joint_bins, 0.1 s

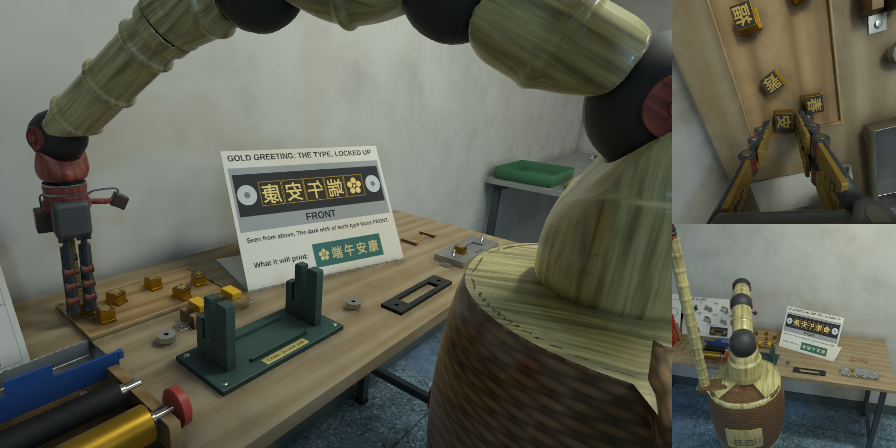R joints -7 62 16 48 0 54 -60, 816 93 840, 0 0 -100, -92 39 0, 34. Torso joints 292. Base. Camera 95 528 1229, 44 -85 -30, -88 -48 6

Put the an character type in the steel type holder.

128 129 128 127 128 128 128 66 128 128 128 128
